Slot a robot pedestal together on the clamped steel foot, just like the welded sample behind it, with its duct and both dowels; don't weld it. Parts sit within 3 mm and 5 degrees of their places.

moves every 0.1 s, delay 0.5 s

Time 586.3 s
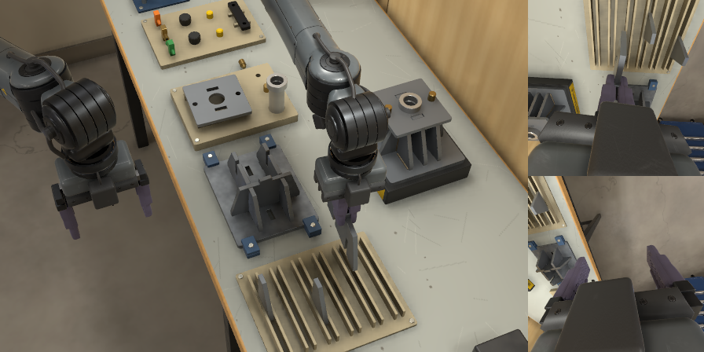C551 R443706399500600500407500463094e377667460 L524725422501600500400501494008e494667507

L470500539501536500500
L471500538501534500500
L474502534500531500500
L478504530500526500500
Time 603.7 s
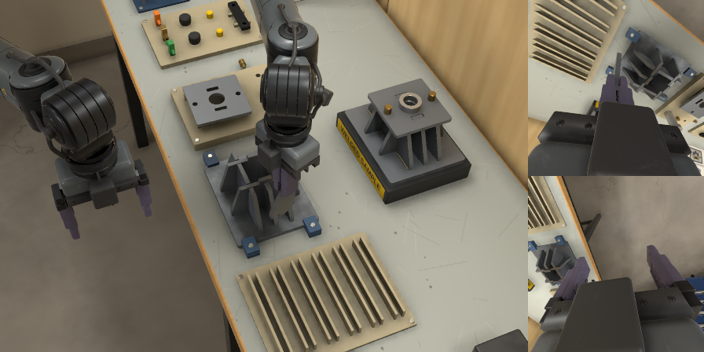C551 R443706399500600500407500463094e377667460 L505724431500600500450501587007e488665521

L487502532501546500500
L487503532501546501500
L486505533500543501500
L486509531500537500500
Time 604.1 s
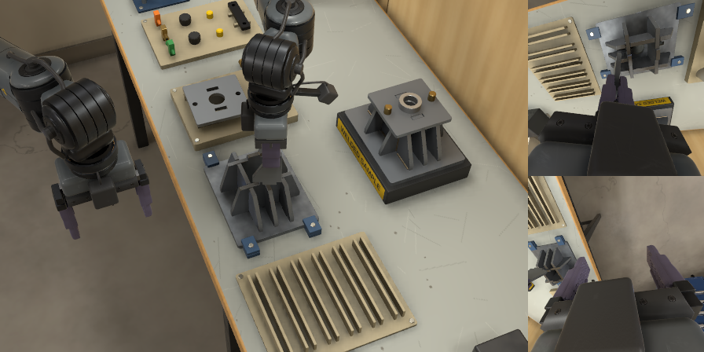C551 R443706399500600500407500463094e377667460 L499724447501600499528500596007e486662533

L490516526500523500500
L493522518500509501500
L496529510
L498533503e533494483
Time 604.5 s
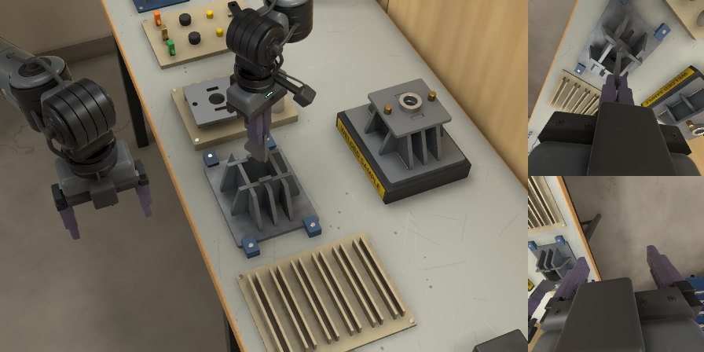C551 R442706399500600500407500463094e377667460 L492725462500600500583500556007e495657543

L501531500500499500500e517499485
L501525499e509501488
L501517499
L501510499
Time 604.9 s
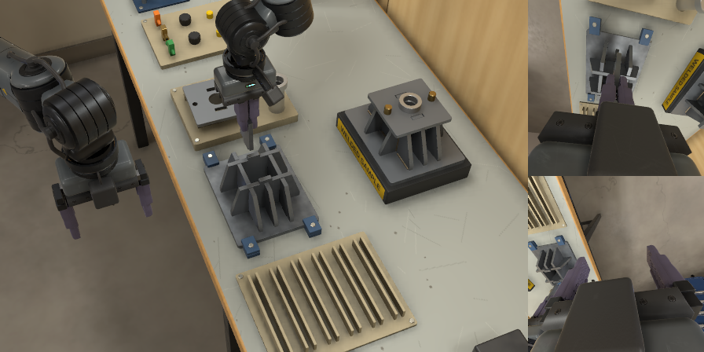C551 R443706399500600500407500463094e377667460 L489735470500600500593500536007e526651542

L501505500
hold
hold
hold
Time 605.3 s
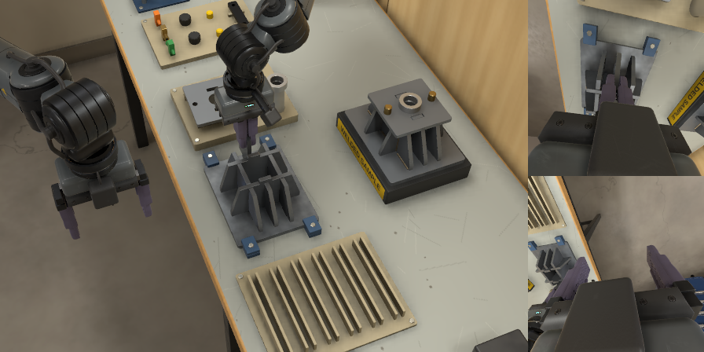C551 R443706399500600500407500463094e377667460 L489746470500600500593500537007e531651537

L502499496
L503500493
L502502495
L500504499
L500505500
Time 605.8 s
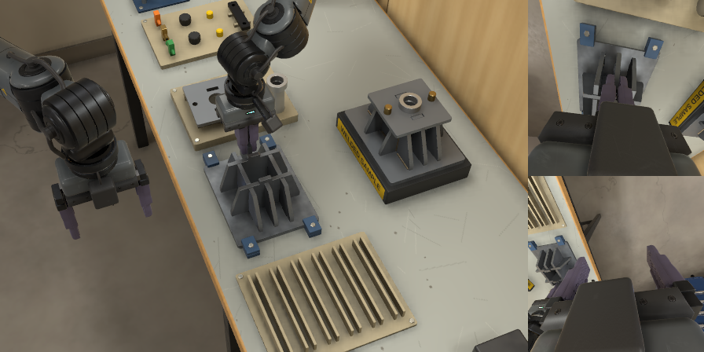C551 R443706399500600500407500463094e377667460 L489747470500600500593500537007e532651536

L500505500
L500504500
L500504500
hold
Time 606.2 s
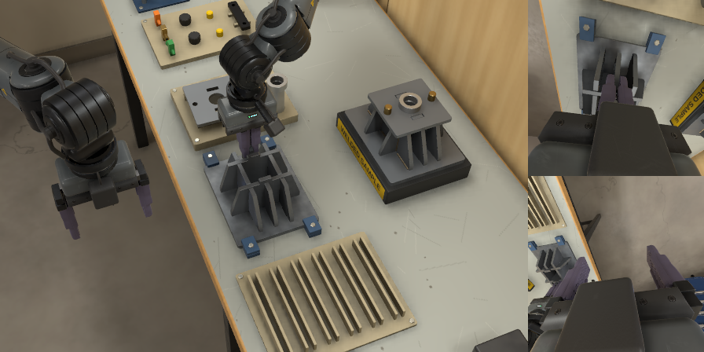C551 R443706399500600500407500463094e377667460 L490749469500600500593500537007e531652535

hold
L500501500500500500511
hold
hold
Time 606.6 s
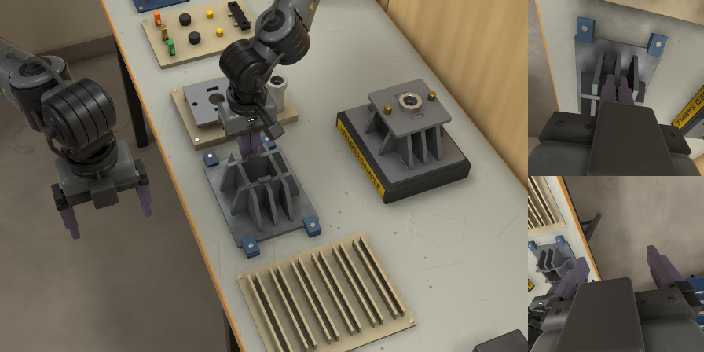C551 R443706399500600500407500463094e377667460 L490750469500600500593500537007e531652534

hold
hold
hold
L499489502
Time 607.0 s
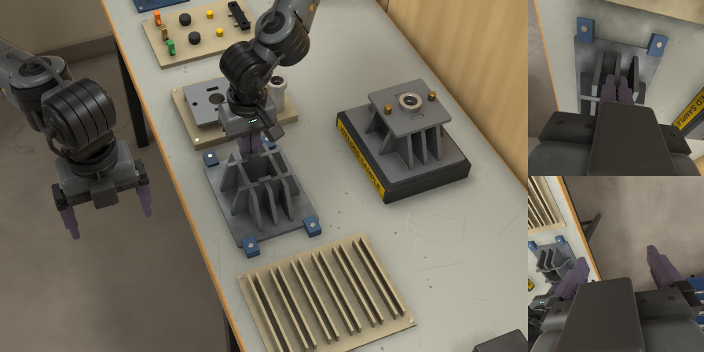C551 R443706399500600500407500463094e377667460 L490751469500600500593500537018e531652534

L498479505
L497477509500499500500
L495479512500495500540
L492483521500482500540
L488488530500469500540e500484528
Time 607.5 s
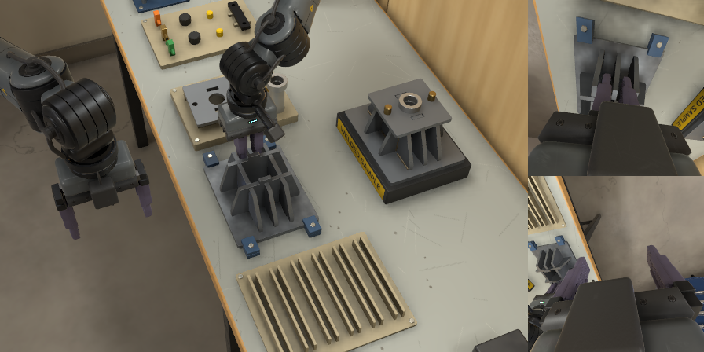C551 R443706399500600500407500463094e377667460 L490749469500600500593500537018e531652535

L484493539500460500540e505480526
L482496543500456500539e510480520
L482499545500454500500e508483515
L482500546500454500500e499487516
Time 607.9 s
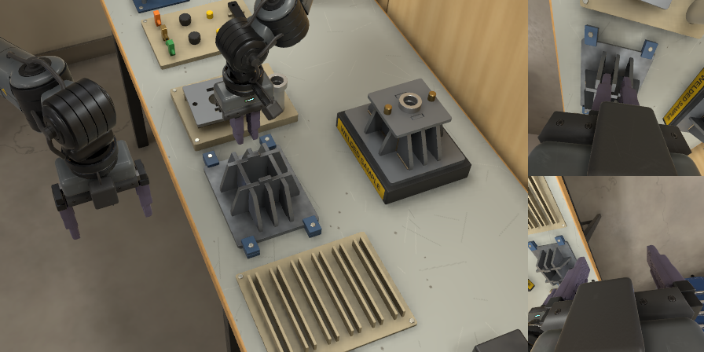C551 R443706399500600500407500463094e377667460 L487739476500600500584500554019e532648542

L482503546500454499500e488491520
L483507545500456499500e479492524
L485513540499465499500
L487518534500476499500
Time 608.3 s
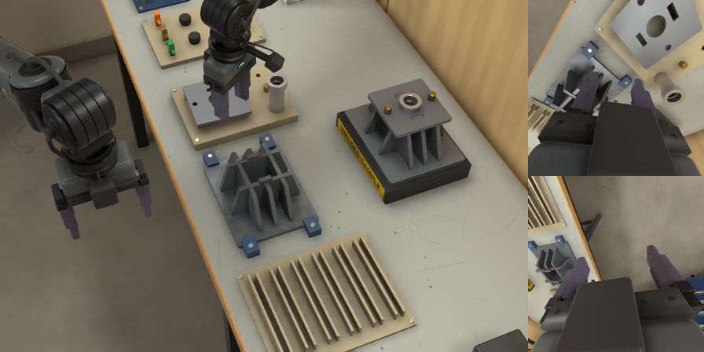C551 R443706399500600500407500463094e377666460 L480738493500600500540500592064e534640552

L491522523500487500500
L495523513
L498519505
L499513501
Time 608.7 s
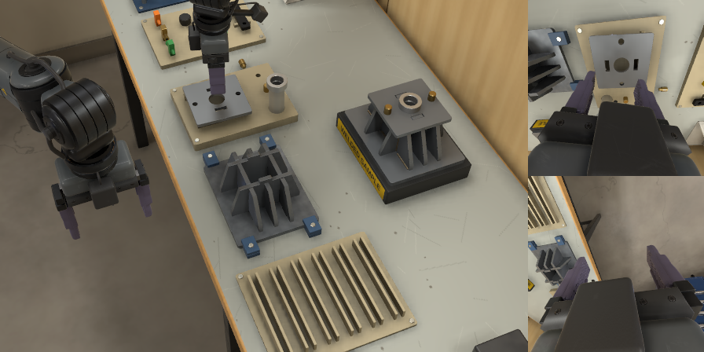C551 R443706399500600500407500463094e377666460 L472742514500600500474500596064e526636561

L500507500
hold
hold
hold
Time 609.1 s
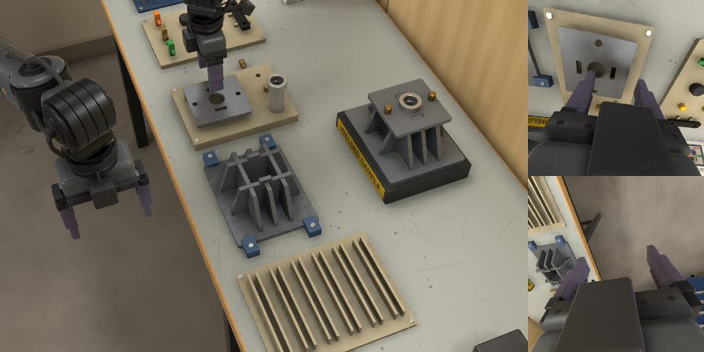C551 R443706399500600500407500463094e377666460 L470751519500600500467500594064e520638563

L500506501
L501512501
L500513500
L500511499
L500508499
